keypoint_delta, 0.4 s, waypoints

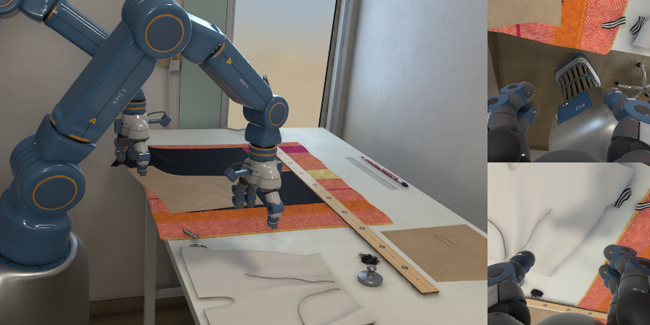R 67 485 1116, 1 100 1, -53 0 85, 84, tips 0 -54 116, 15 52 117, -15 52 117. L -229 448 1274, 2 100 0, 49 -1 -87, 83, tips 0 54 116, 15 -52 117, -15 -52 117. Camera 1466, 2 32 95, 100 -7 0

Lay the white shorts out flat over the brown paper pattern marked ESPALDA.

R528506499453502519552500482t500518500i500481500m500481500 L547512460454501517555499484t500485500i500515500m500515500
